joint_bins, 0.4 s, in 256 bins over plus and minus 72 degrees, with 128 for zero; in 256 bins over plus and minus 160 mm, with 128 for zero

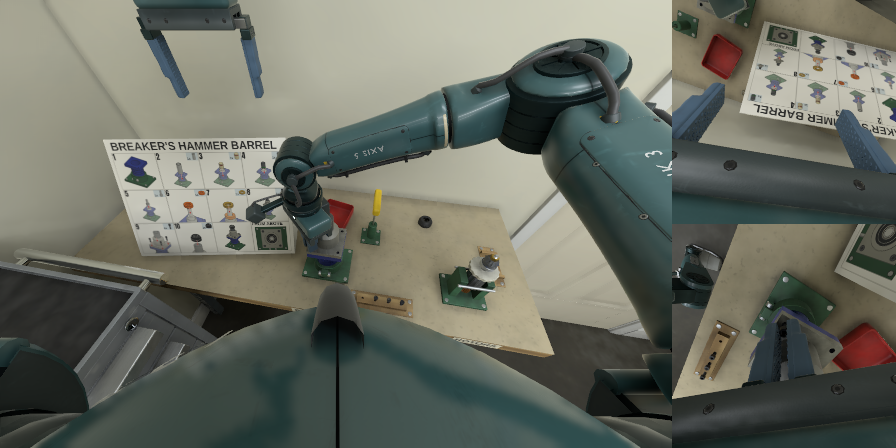R joints 100 2 -112 92 -80 69 -39, 397 58 132, 1 -1 -100, 82 57 0, 8. L joints 130 30 -113 77 -57 97 -138, 499 184 407, 0 0 -100, 0 100 0, 110. Torso joints 401. Base. Head 0 50. Camera 106 0 544, 64 0 -77, 0 -100 0

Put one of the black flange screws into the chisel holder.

127 128 128 128 127 127 128 0 128 128 128 128 128 128 128 255 128 128 128 128 128 128
